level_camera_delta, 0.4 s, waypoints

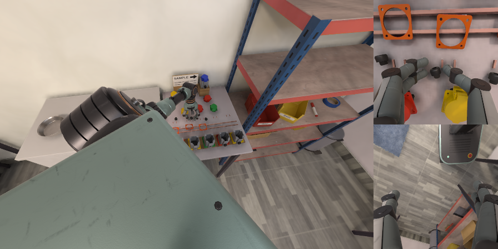R 261 696 -188, 1 100 0, -63 0 78, 126, tips 0 -75 146, 12 74 147, -12 74 147. L 33 776 549, 8 99 -15, -99 6 -10, 25, tips 0 21 144, 12 -21 146, -12 -22 146. Base. Head 51 57. Camera 795, 0 84 54, 100 0 0

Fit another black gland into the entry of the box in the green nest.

R500500500500500500500 L500500500500500500488t500495502i500506500m500508501 B500500500 E500500
